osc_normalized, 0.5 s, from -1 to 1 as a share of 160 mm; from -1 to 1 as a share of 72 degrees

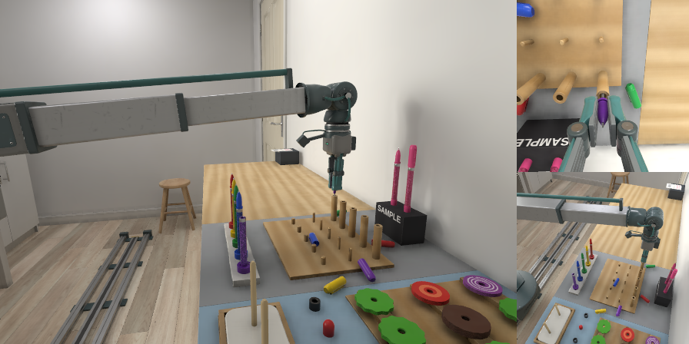R 1017 113 933, 0 0 -100, -2 100 0, 10. Base. Camera 701 -599 1141, 15 96 -22, 99 -15 -2

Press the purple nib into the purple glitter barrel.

[-0.200, -0.157, 0.459, 0.000, 0.000, 0.000, 1.00, 0.000, 0.000, 0.000]
